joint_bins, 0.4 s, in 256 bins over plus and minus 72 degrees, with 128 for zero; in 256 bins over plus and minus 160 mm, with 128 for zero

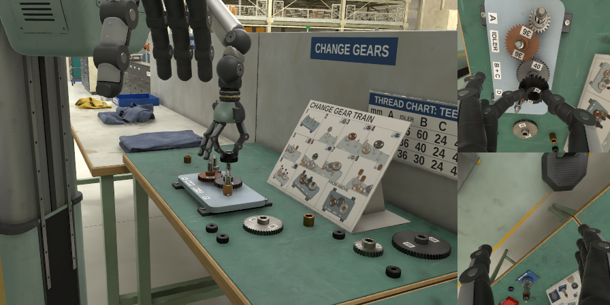R joints -5 122 11 129 -72 27 48, 375 -396 423, 0 0 -100, 0 100 0, 126, tips 0 -75 145, 23 74 147, 0 74 147, -23 74 147. L joints 59 101 -104 133 -51 -24 -27, 207 430 137, 0 0 -100, 76 65 0, 21, tips 0 20 144, 23 -78 145, 0 -19 146, -23 -78 145. Torso joints 937. Base. Camera 553 -763 450, -27 93 -25, 96 28 2

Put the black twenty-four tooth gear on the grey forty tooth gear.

128 128 128 128 128 128 128 255 128 128 128 128 128 128 128 128 128 128 128 128 127 127 127 127 130 129 127 13 128 128 128 128 128 128 128 128 128 128 128 128 128 128 128 128
